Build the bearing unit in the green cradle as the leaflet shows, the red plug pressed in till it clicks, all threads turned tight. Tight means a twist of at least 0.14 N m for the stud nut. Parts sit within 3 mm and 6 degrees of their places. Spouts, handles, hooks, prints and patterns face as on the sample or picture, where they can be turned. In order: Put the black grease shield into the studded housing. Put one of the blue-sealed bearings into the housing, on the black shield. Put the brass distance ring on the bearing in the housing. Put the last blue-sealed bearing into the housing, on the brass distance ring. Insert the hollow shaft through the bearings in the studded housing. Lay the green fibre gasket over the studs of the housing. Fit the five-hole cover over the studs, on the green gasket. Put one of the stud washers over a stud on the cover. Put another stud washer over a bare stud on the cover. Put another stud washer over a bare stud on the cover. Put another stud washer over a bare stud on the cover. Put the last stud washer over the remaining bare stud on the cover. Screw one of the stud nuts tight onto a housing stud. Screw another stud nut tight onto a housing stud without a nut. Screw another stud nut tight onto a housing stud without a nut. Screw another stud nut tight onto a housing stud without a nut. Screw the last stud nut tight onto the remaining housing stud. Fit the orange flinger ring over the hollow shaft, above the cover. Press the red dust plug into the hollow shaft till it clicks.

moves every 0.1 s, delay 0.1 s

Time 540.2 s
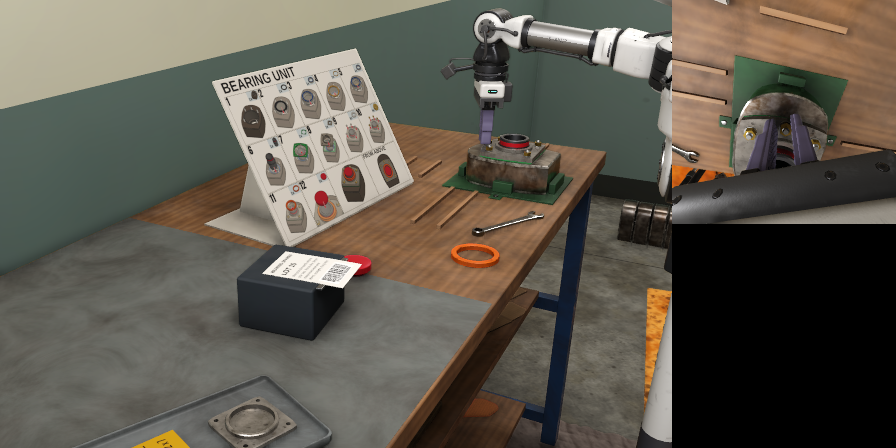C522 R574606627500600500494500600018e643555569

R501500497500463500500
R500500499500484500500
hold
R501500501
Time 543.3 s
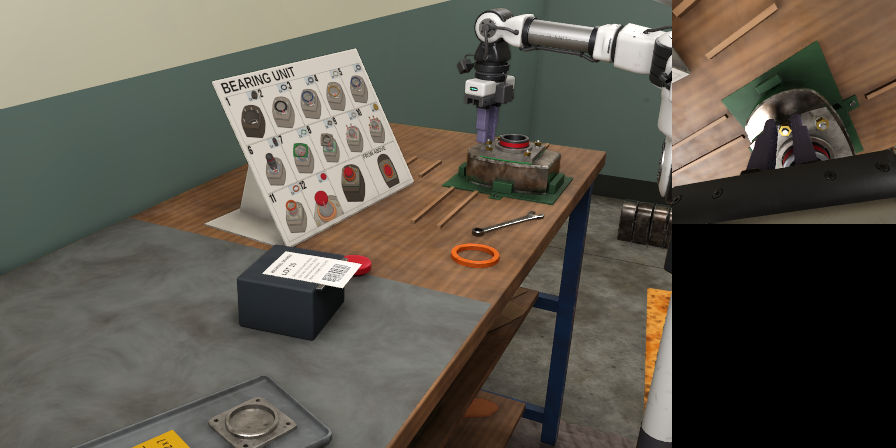C522 R575606628500600500563500578018e642553569

R499500496500439500500
R500500496500439499500
R500500496500439500500
R501500496500443500493
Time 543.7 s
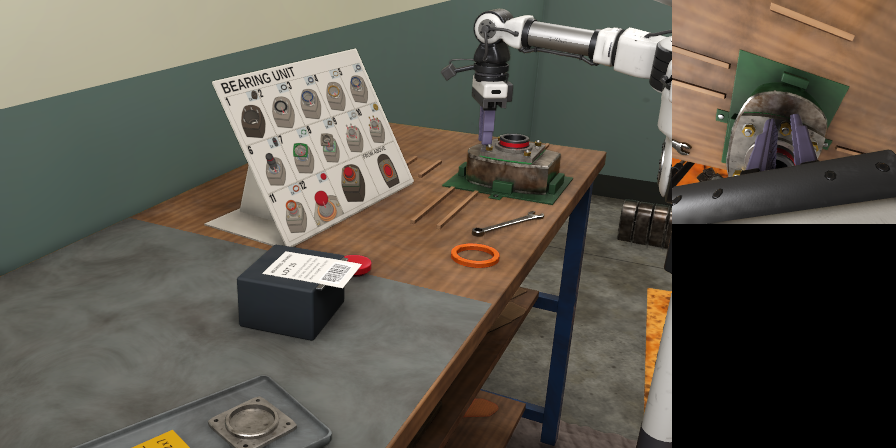C522 R574606627501600500484500599018e643555569

R501500498500463500500
R501500499500485500500
R501500500
R500500500500500500500
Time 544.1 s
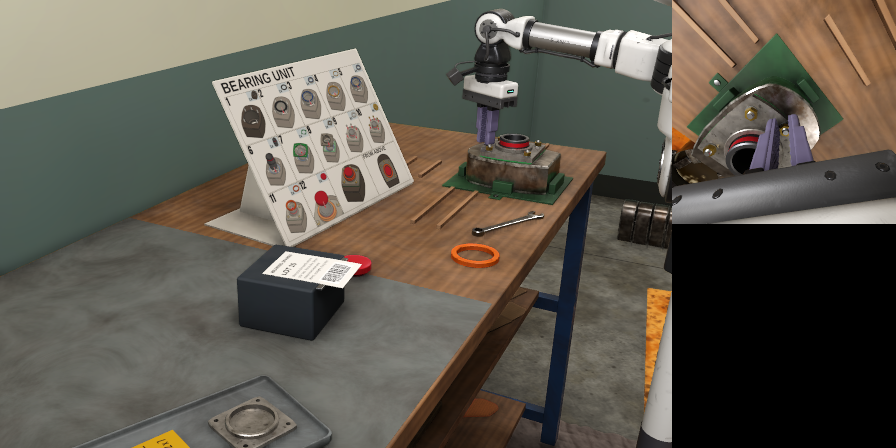C522 R574606626500600500444500583013e644556569

hold
hold
R500500501500524500500
R499500503500547500500
R500500504500560500500
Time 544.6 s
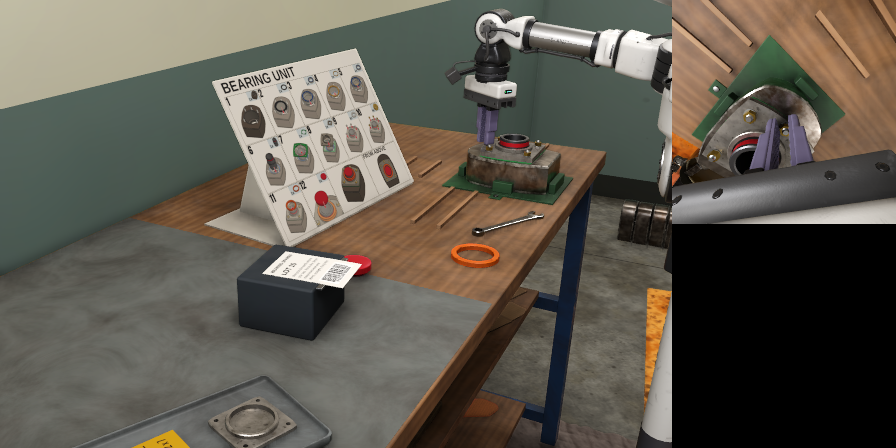C522 R574606626500600500461500592013e644556569

R500500504500561500500
R501500504500561500500
R502500504499560500500
R503500503499560500500e499498500
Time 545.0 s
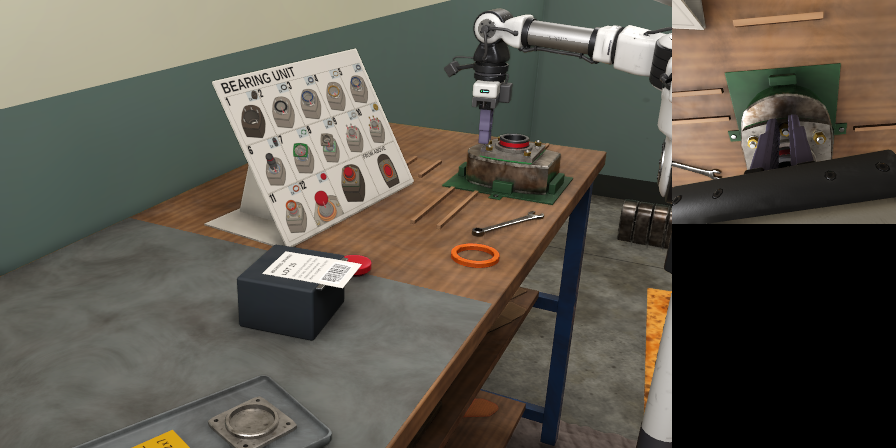C522 R574606628500600500542500591013e643554569

R504500503500561500500
R504500502500561500500
R504500501500557500505
R503500500500537500500
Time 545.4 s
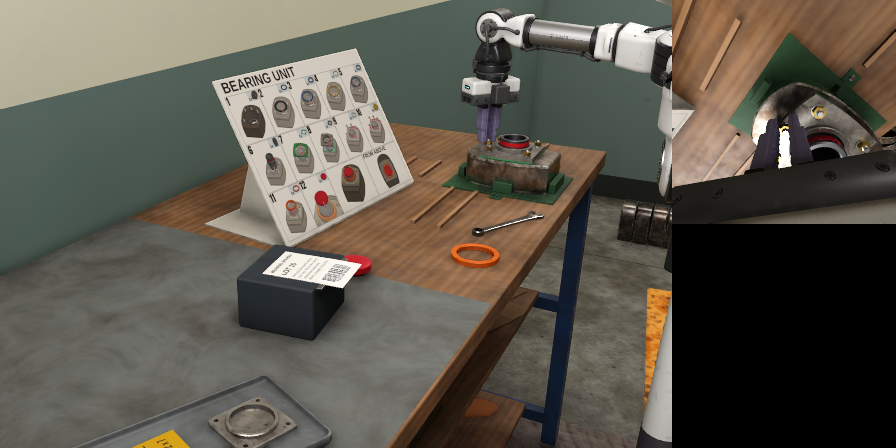C522 R576606629500600500598500521013e643552569

R501500500500516499500
hold
R500500500
hold
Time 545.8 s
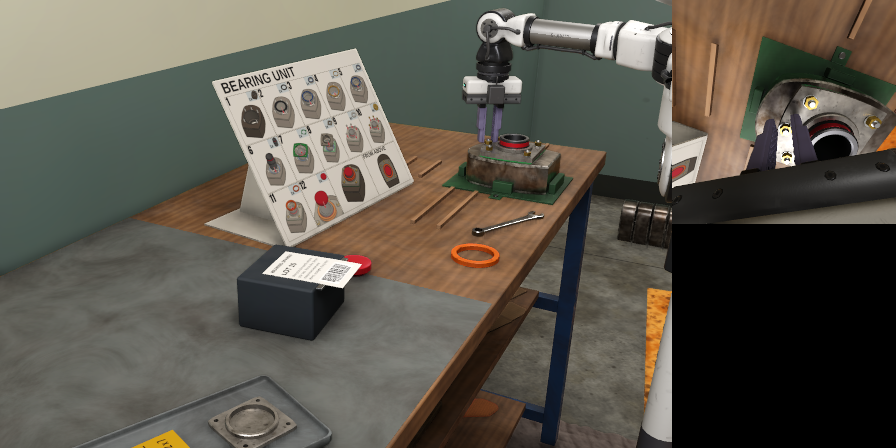C522 R576606629500600500600500506018e643551569

hold
R498500499500476500500
R497500499500453500500
R496500498500440500500
R496500498500440500500
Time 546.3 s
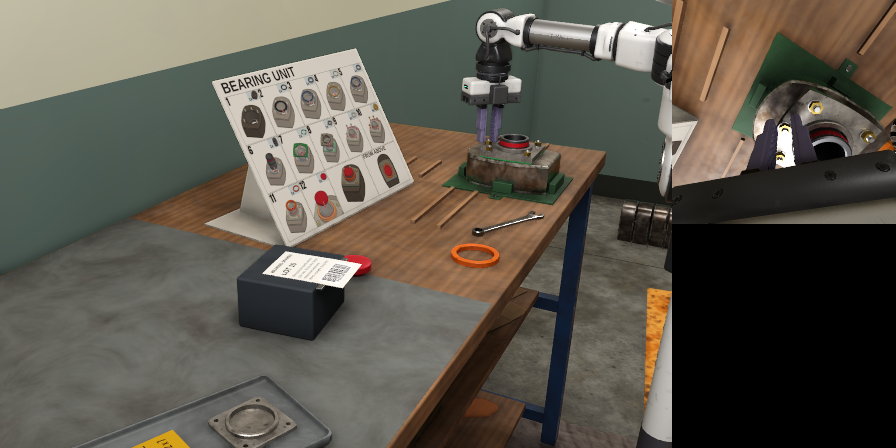C522 R576606629501600500593500536018e643552569

R497500497500439500500
R498500497500439500500
R499500496500439500500
R500500496500440500500
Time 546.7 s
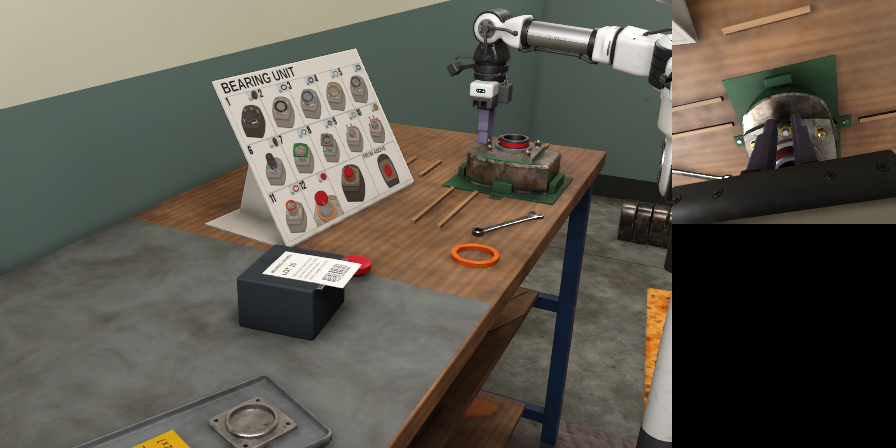C522 R574606628501600500536500593018e642554569

R501500496500440500500
R501500496500443500482
R501500497500462500500
R500500499
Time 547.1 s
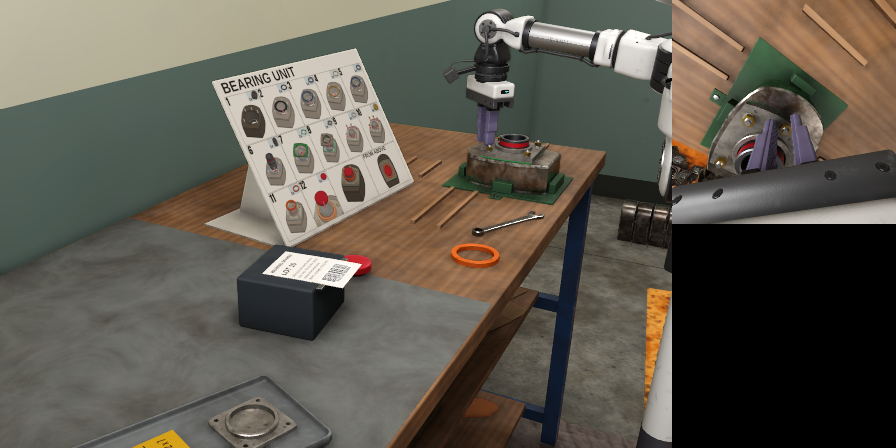C522 R574606626500600500449500586018e644556569

hold
hold
hold
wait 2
R501500502500521500500
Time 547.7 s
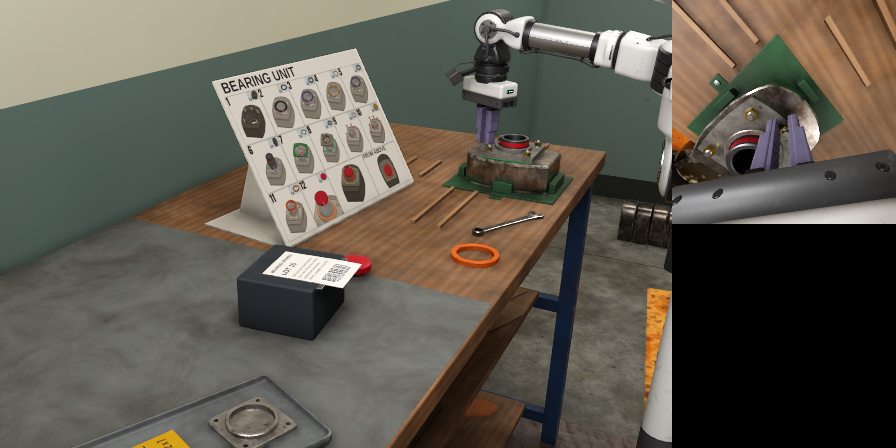C522 R574606626500600500444500583012e644556569

R500500503500542500500
R501500504500554500500
R501500504500555500500
R502500504500555500500
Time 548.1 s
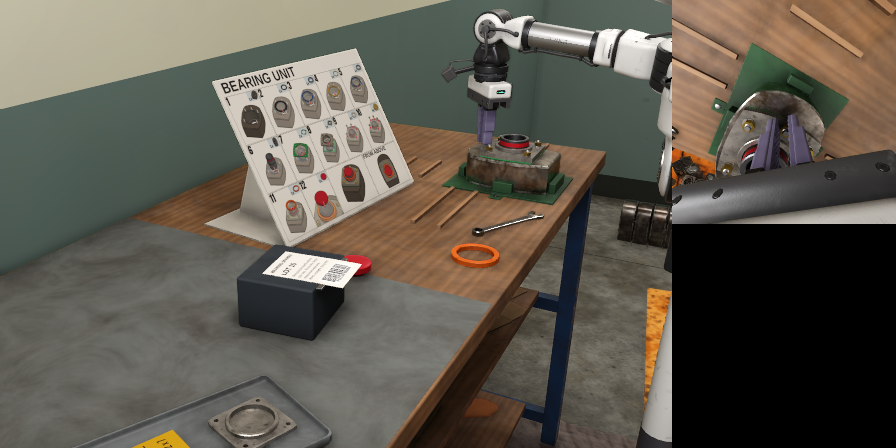C522 R574606627500600500485500599012e643555569

R502500503499555499500
R503500503499555499500
R504500502500555500500
R504500502500555500500
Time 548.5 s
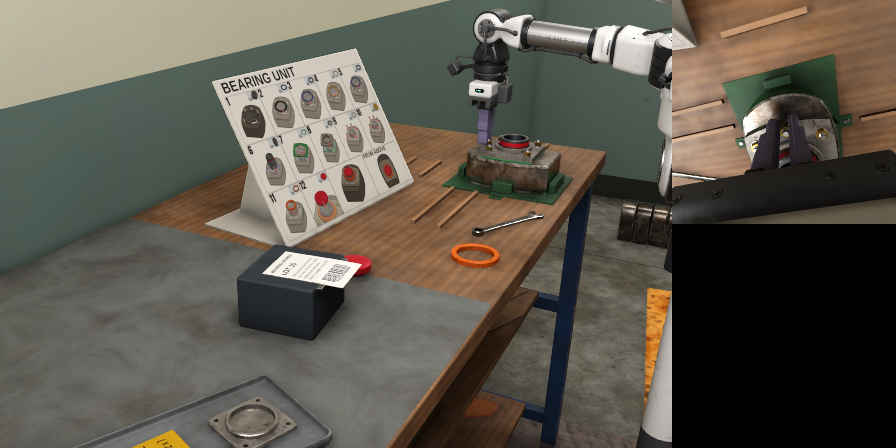C522 R574606628500600500556500583012e642553569

R504500501499553500500e501498499
R504500500499541500500
R503500500499527500500
R502500499499519500500
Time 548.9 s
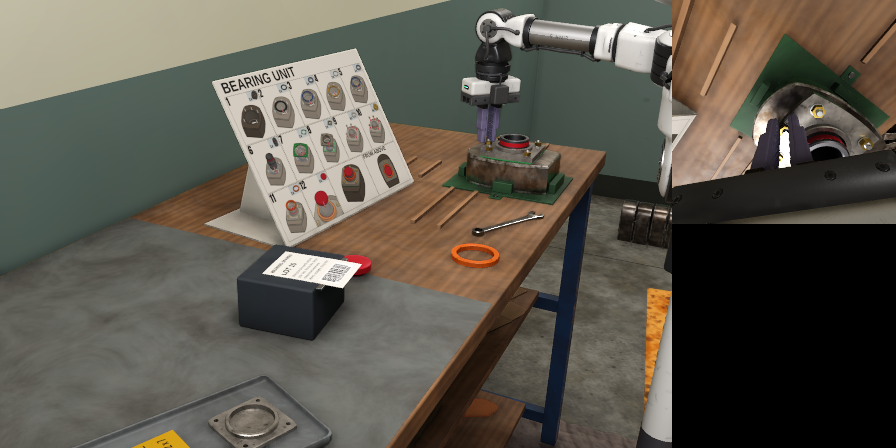C522 R575606629500600500596500529012e643552569

R502500499500516499510
R501500499500511499506
hold
hold
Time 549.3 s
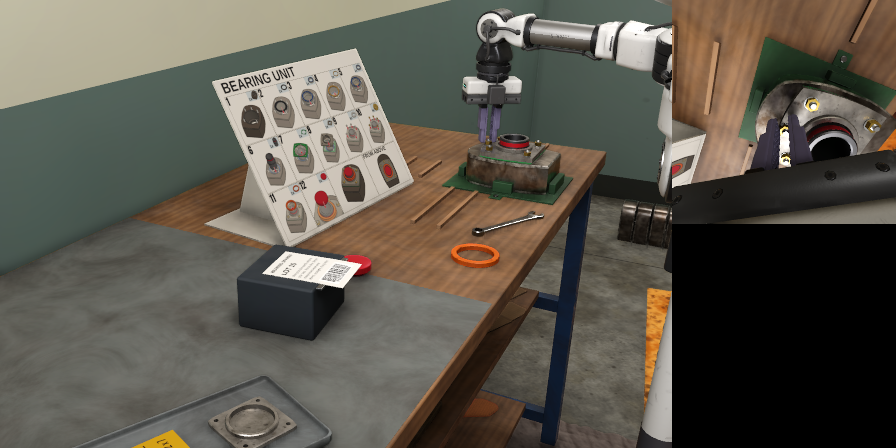C522 R576606629500600501600500508012e643551569

hold
hold
hold
hold
hold
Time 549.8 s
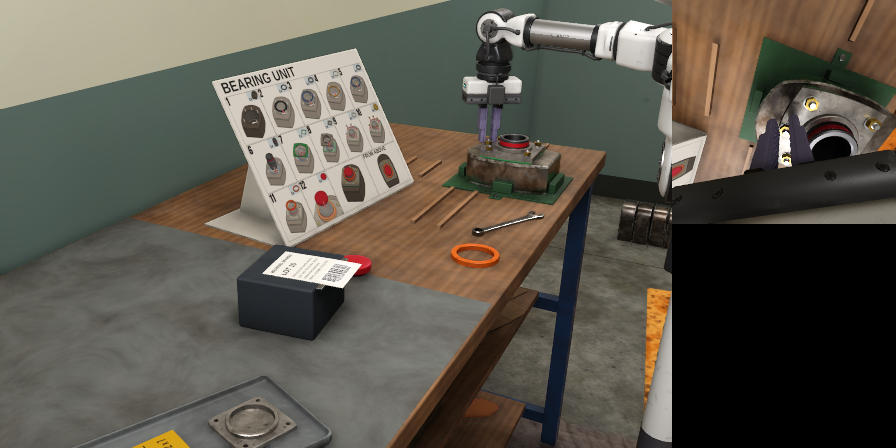C522 R576606629500600501600499508018e643551569

hold
R499500500500481500500
R498500499500462500500
R497500499500451500500
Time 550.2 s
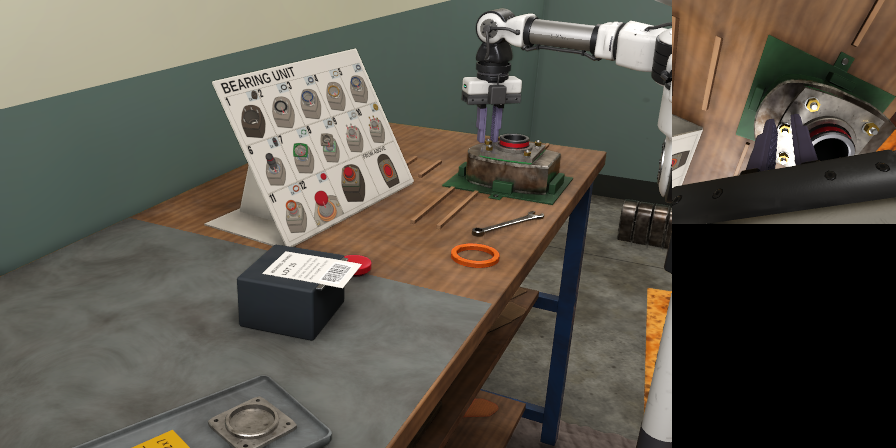C522 R576606629501600500595499531018e643552569

R496500498500450500500
R497500498500449500500
R498501497500452500482
R499500498500469500500
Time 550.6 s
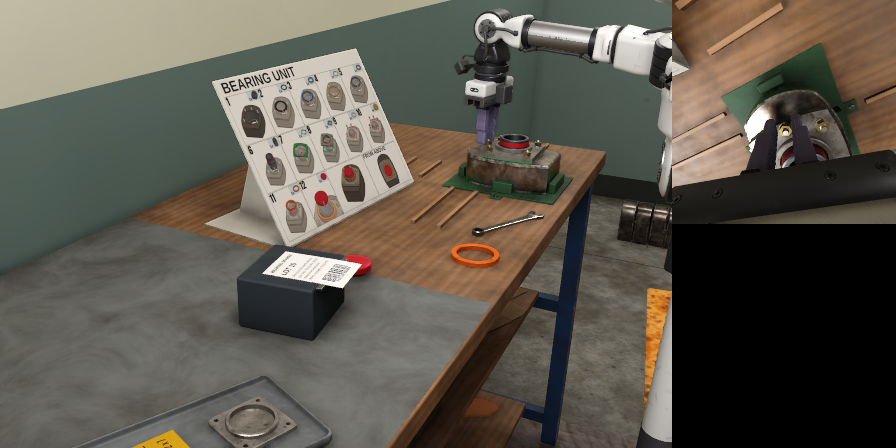C522 R575606628500600500560499580018e642553569

R500500499500487500500
hold
R500500500
hold
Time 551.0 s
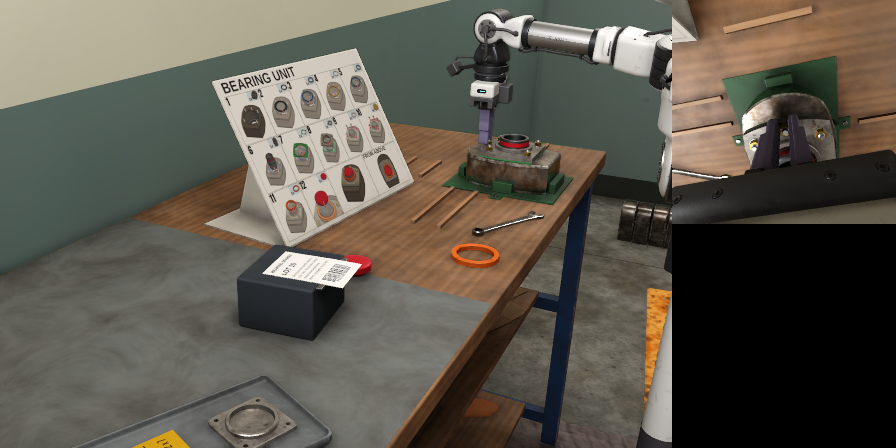C522 R574606628500600500543500590012e643554569

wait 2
R500500501500510500500
R501500501500518500500
R501500501500516500500
hold
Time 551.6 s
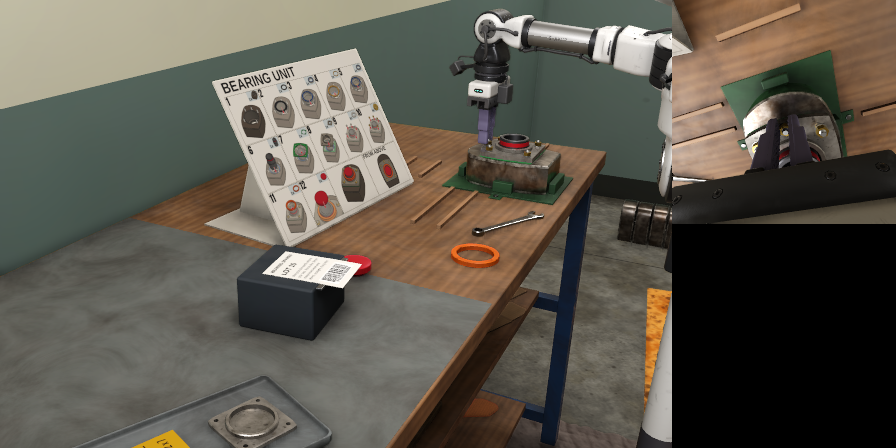C522 R575606628500600500556499583012e643554569

hold
R500500500
hold
R500500500500501500510
R500500500500501500504
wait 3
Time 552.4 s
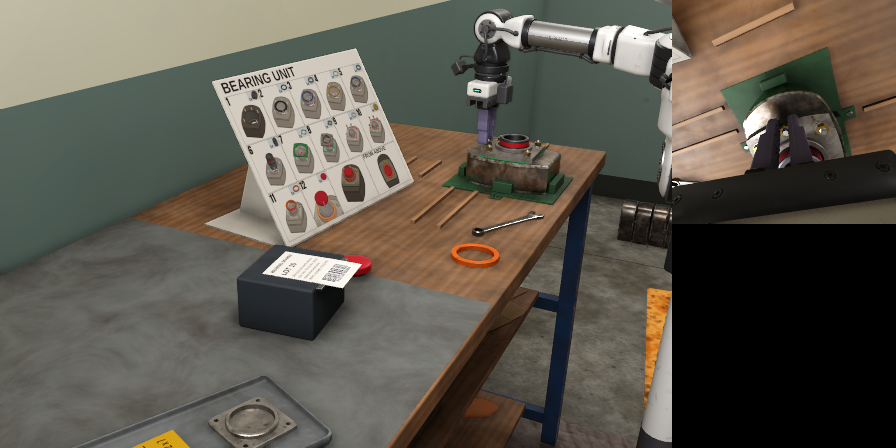C522 R575606628500600500558499581012e643554569

hold
hold
hold
R500492500
R500485499500499500500
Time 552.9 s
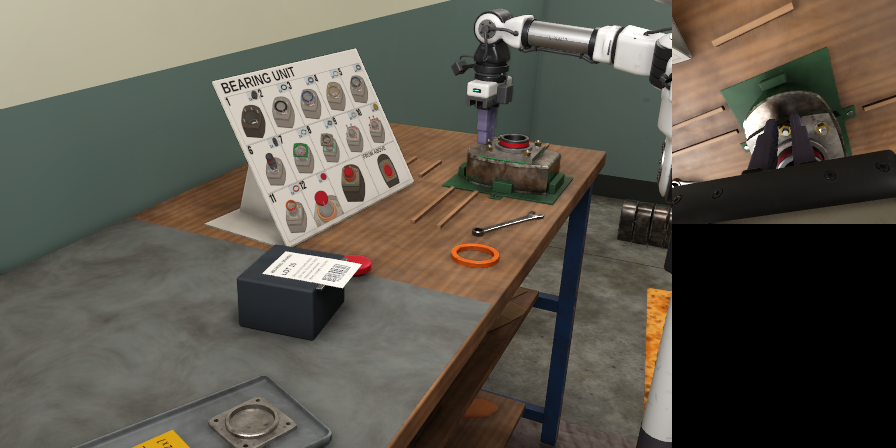C522 R575605628500600500559500581016e643553569

R498479493500497500500
R496480485500495500540
R494484471500492500540
R492490459499488500540
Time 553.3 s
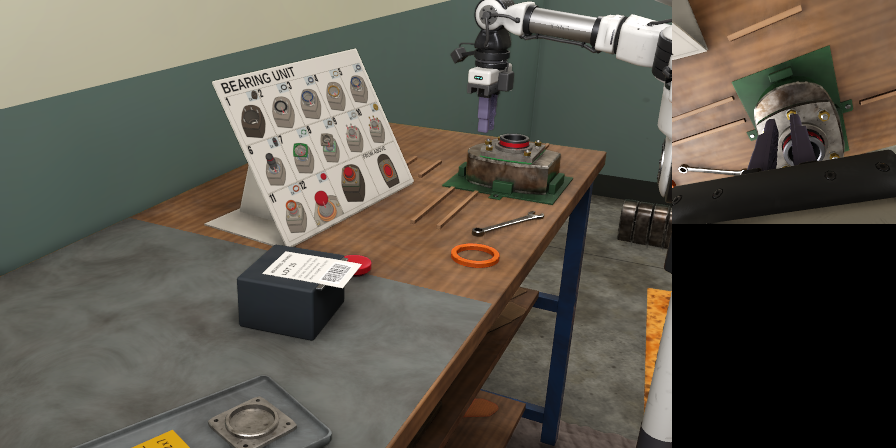C522 R574598625500600501555499584016e643550568

R490496450499486500540
R488499446499485500540
R488501444500484500540
R488501443499484500540
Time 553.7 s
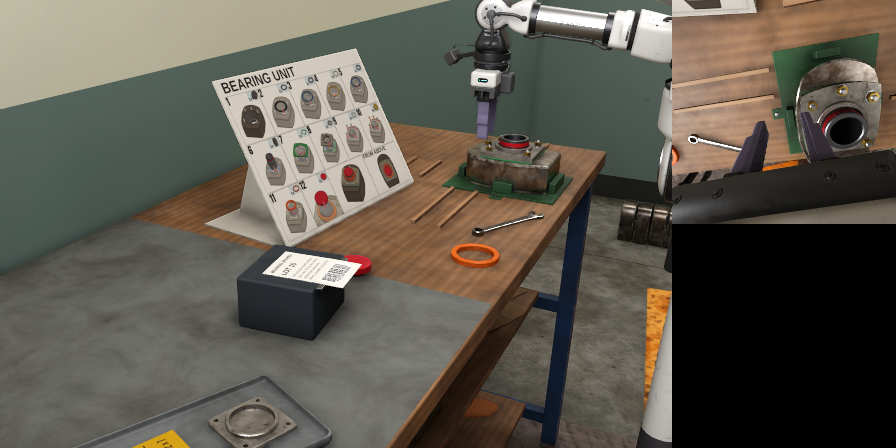C522 R569596605500600500538500593047e649548565

R488502443499484500540
R488504444499484500500
R488506444499483500500
R488508444499483500500
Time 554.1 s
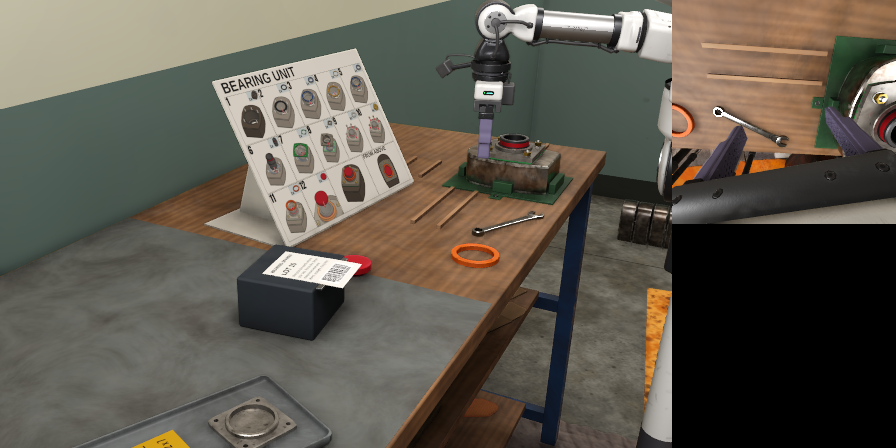C522 R564597579500600500513500599094e653547564

R488511445499484500500
R488514446499484500500e490507506
R488517447499484500500e486509508
R489519447499483500500
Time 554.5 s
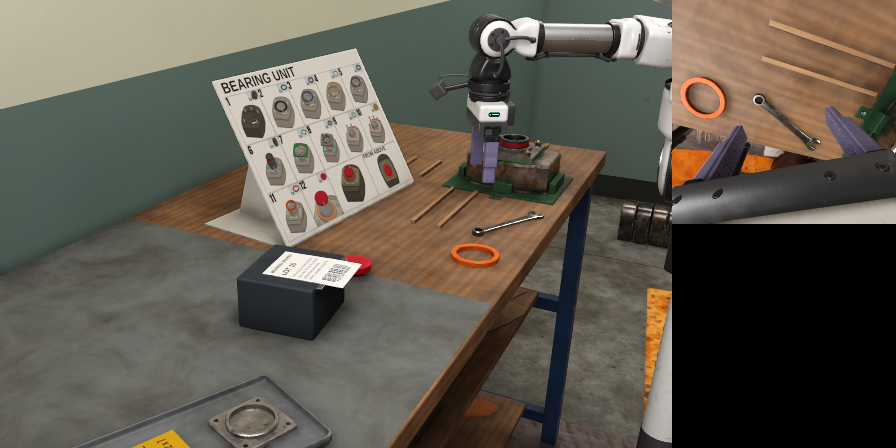C522 R560602560500600500493500600094e651548565

R489521448500483500500
R489524450500484500500
R490525452499485500500
R491525457499486500500
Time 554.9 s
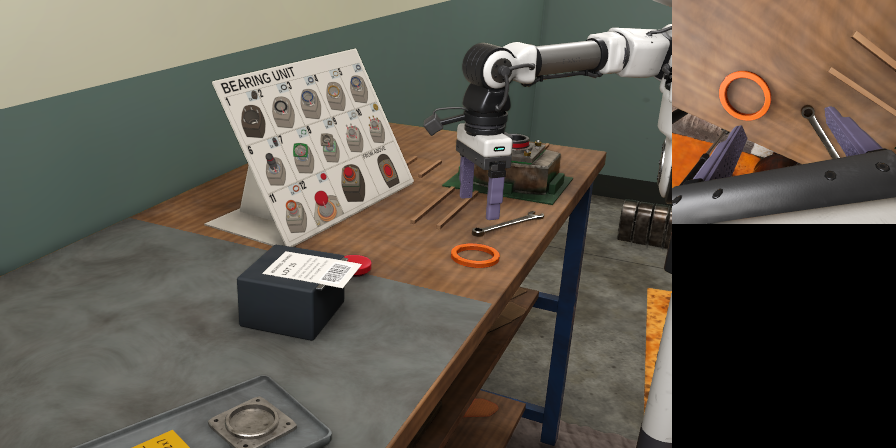C522 R555611540500600501471499596094e642550568

R493520467499489500500
R495514478500492500500
R498507489
hold
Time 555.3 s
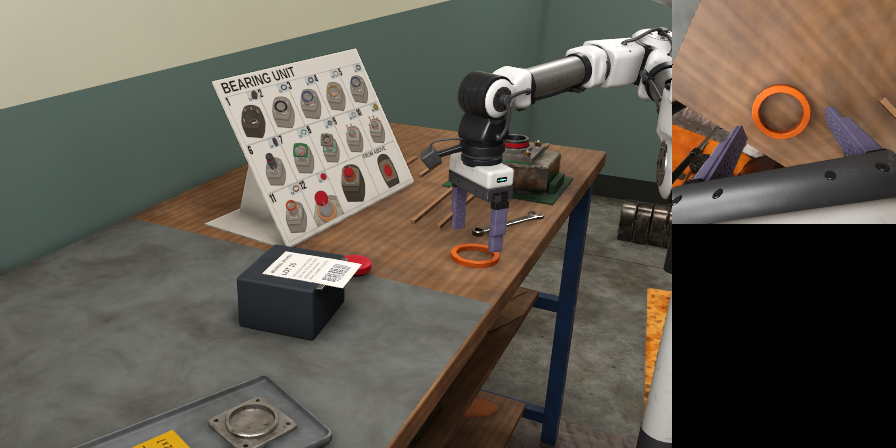C522 R553618527500600500457500590094e632553571

R500500500499500501500
hold
hold
R500507501
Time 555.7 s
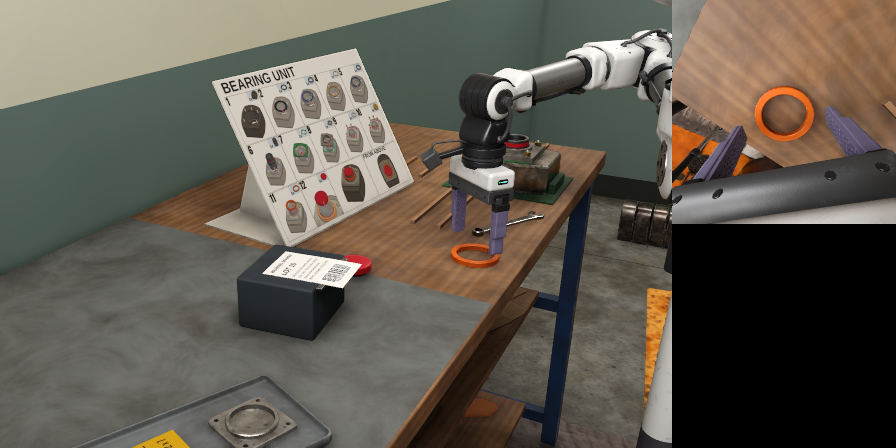C522 R553618527499600499457500590094e632553571

R500514501
R501517501
R500515500
R500509500
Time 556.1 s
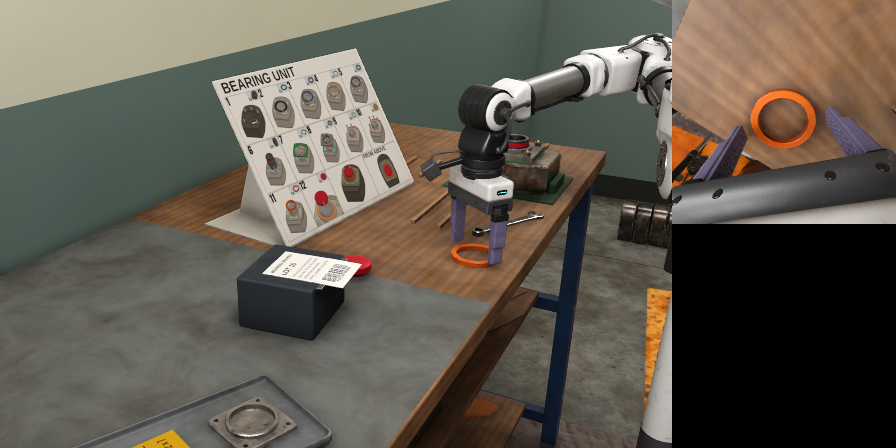C522 R553623527500600499457500590094e631555572

hold
hold
R500500500501500500460
R500500500501500500460
R500500500500500500460
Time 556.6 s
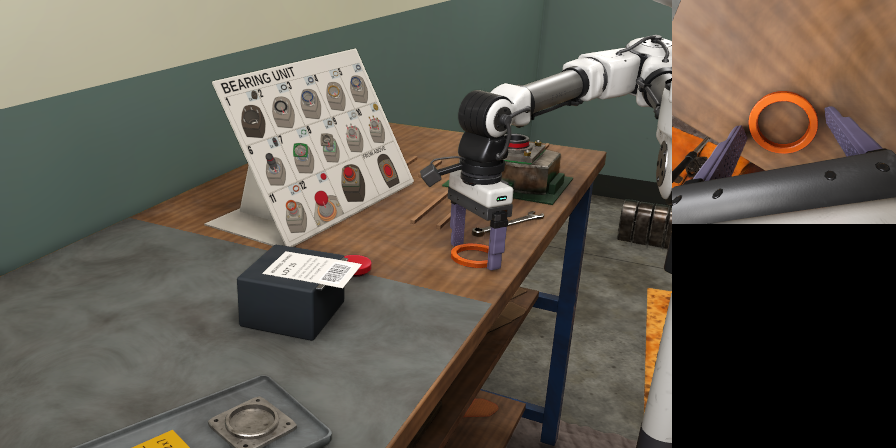C522 R553625527500600500457500590094e631556572

hold
R500500500500500500460
R500500500500500500490
R500500500500500500490
R500500500500500500490
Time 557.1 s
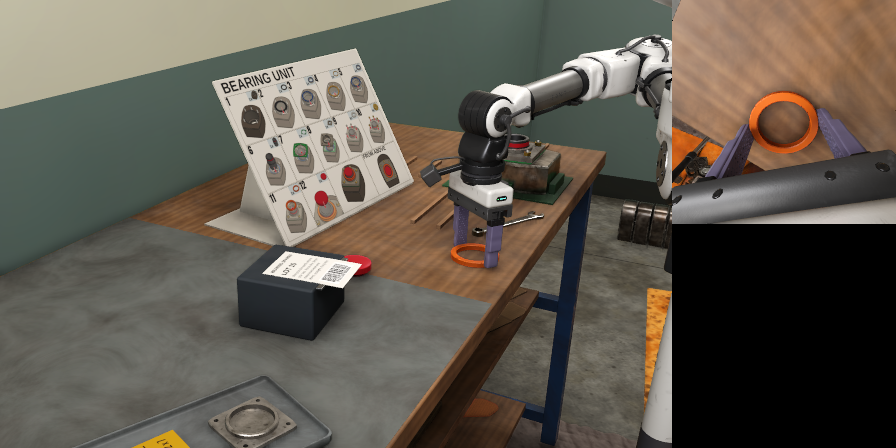C522 R553625527500600500457500590076e631556572

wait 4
R500492500
R501483502
R503476509500503500500
R507475518500506500500
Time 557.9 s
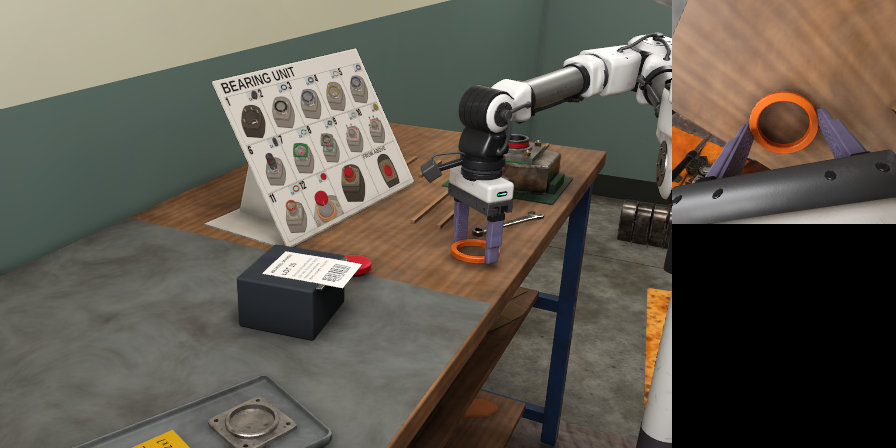C522 R553622527499600500457500590076e632555572

R512474532500510500500
R516474542500513500500
R518473548500515500500
R518473550500515500500
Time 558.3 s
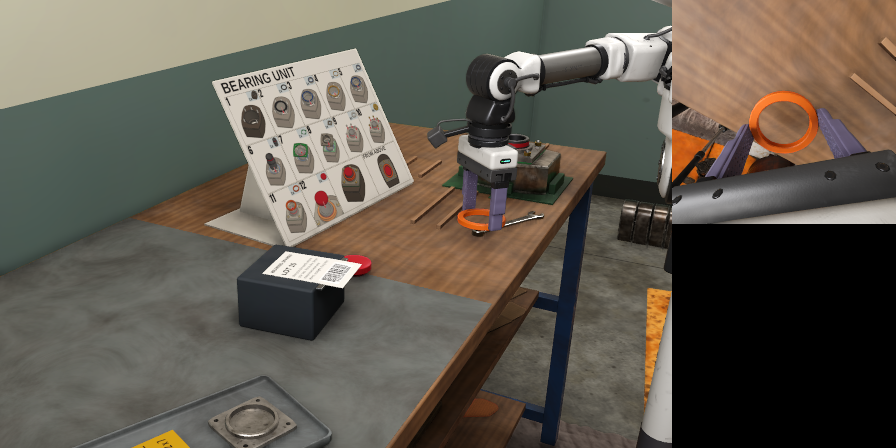C522 R557611539499600500468500595076e643551568

R519475551500516500500
R519477552500516499500e523496489
R520480553500516499500e519499491
R520483554501516500500e515499492
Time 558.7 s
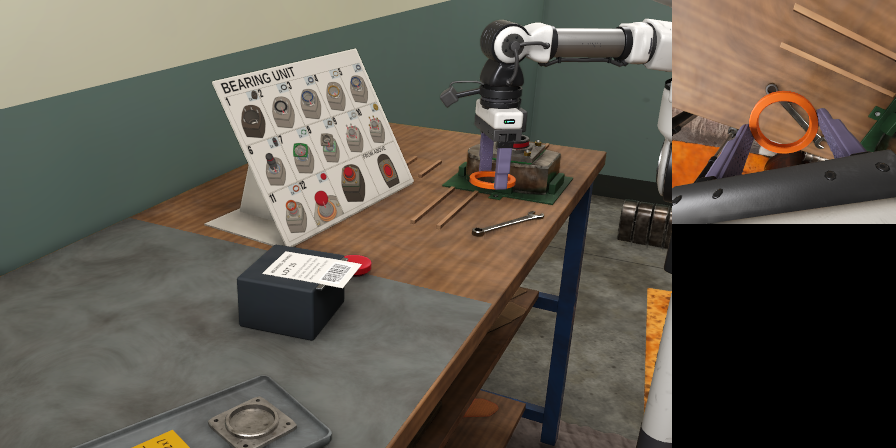C522 R565601559499600499490500599076e655549563

R520487555501516500500e512497493
R520490555501516500500
R521494556500515500500
R521497556500515500500
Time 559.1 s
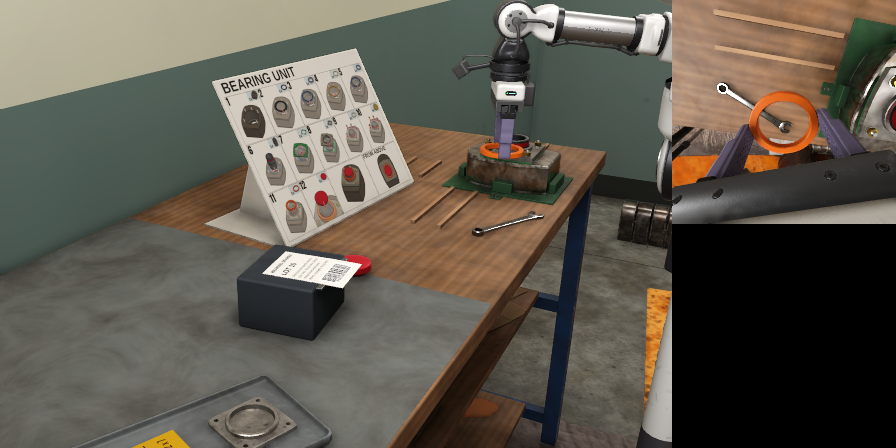C522 R574595584499600500515501599076e661548560

R521499556501516500500
R520500556501516499500
R520502555501515499500
R518504552501514500500
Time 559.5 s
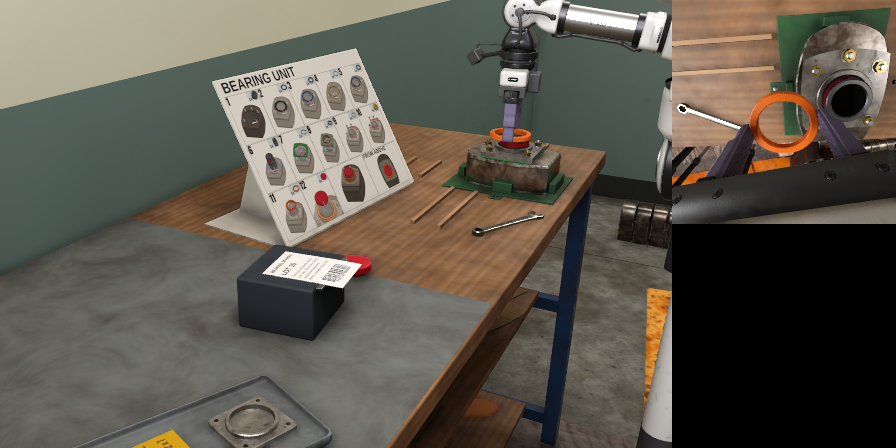C522 R582595604500600499534501594076e660549561

R514507540501511500500
R508508526501508500500
R503506511
R501503504
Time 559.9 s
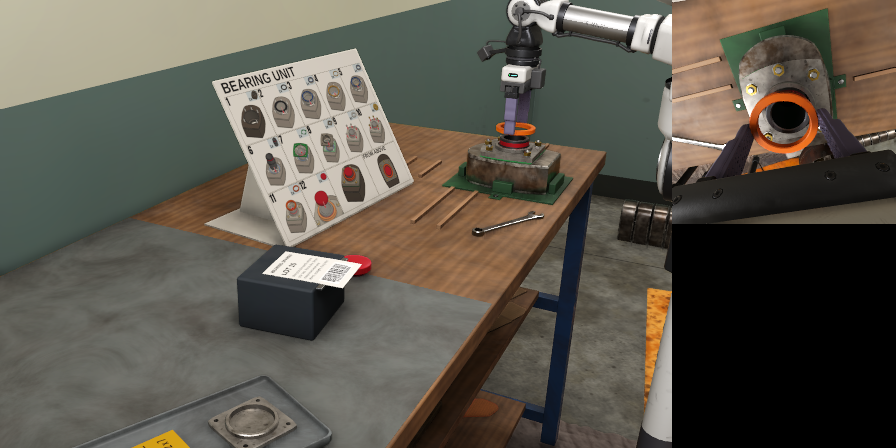C522 R588597620500600499548501588076e657550563

hold
hold
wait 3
R499499500
hold
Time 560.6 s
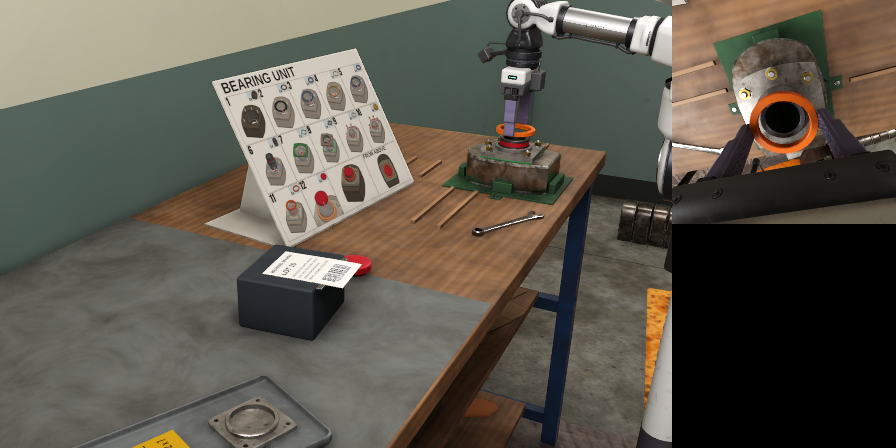C522 R588598621500600500549500587076e657551563

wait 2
R500502499
R500505498499500499500
R500506499
R500506500
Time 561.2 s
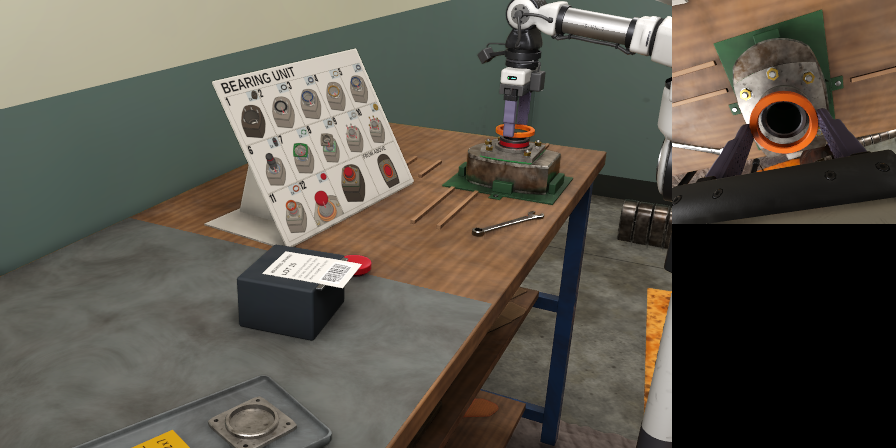C522 R588598621500600500549500587076e657551563

R500507500
R500508499
R500509500
R500510500
